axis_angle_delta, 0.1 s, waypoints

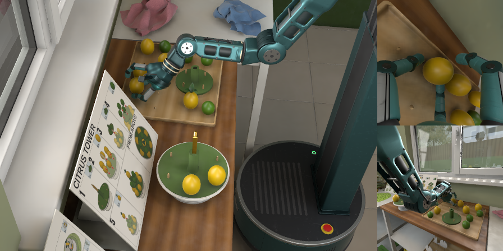R 661 1 41, 70 -29 -65, -3 -93 38, 64, tips 0 -41 152, 35 20 152, -35 20 152. Base. Camera 504 1354 1320, -1 -68 -74, -100 -2 4

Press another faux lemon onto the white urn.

position: 0.0 0.0 -0.1; rotation: 0.91 0.40 -0.15 0.1; gripper: 4.1; thumb: 0.0 1.3 0.0; index: -1.1 -0.7 0.0; middle: 1.1 -0.7 0.0
base: 0.0 0.0 0.0
